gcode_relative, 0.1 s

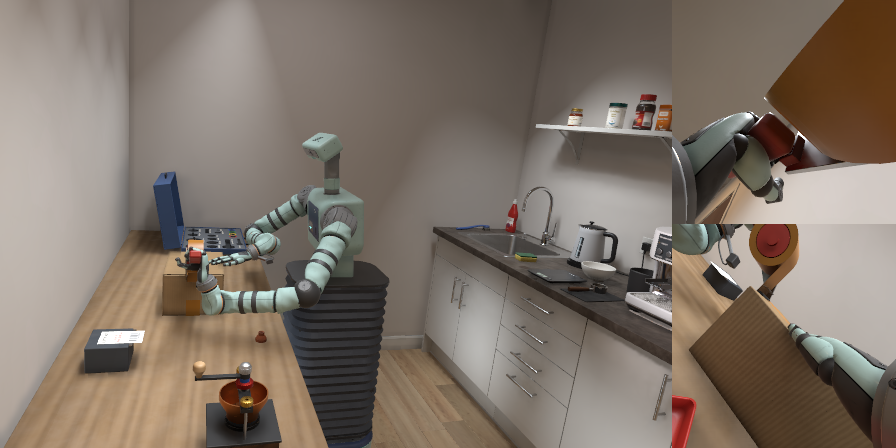R 421 37 106, 44 11 -89, 87 22 45, 25, tips 47 87 62, 22 121 81, 3 129 86. L 585 352 294, 89 -2 45, 45 -4 -89, 0, tips -12 -19 95, 16 -26 67, 5 -28 67. Base. Camera 530 1842 733, -27 -94 -21, -96 26 9

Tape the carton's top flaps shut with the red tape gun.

T1 G91 G1 X0.0 Y0.0 Z0.0 A0.0 B0.0 C0.0 S10.2
T1 M100 (index) 0.8 0.4 -1.0
T2 G91 G1 X-0.1 Y-3.6 Z0.9 A-2.0 B-0.3 C0.0 S0.0
